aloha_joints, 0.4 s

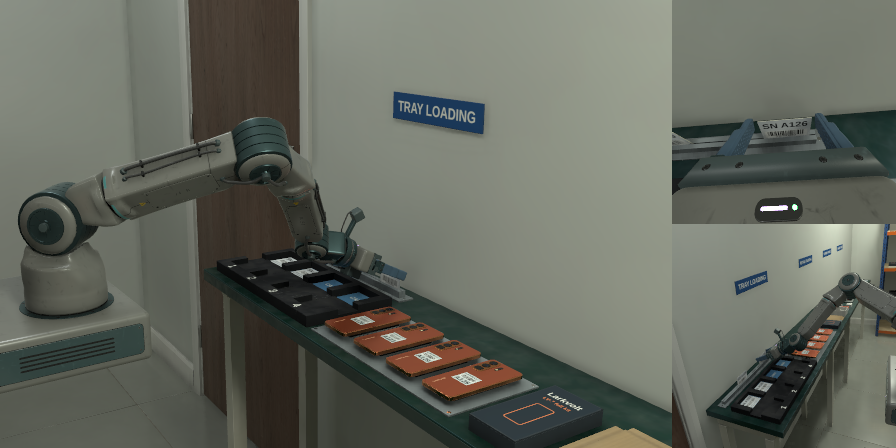R joints 41 67 49 103 13 -42 126, 762 -55 59, 89 -4 -44, -4 -100 0, 88. Torso joints 533. Base. Camera -321 -1430 618, 55 80 -25, 83 -56 0
[0.708, 1.174, 0.850, 1.794, 0.218, -0.739, 2.192, 0.80, 0.533, 0.000, 0.000, 0.000]

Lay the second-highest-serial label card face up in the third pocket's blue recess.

[0.710, 1.174, 0.850, 1.794, 0.218, -0.737, 2.192, 0.66, 0.533, 0.000, 0.000, 0.000]
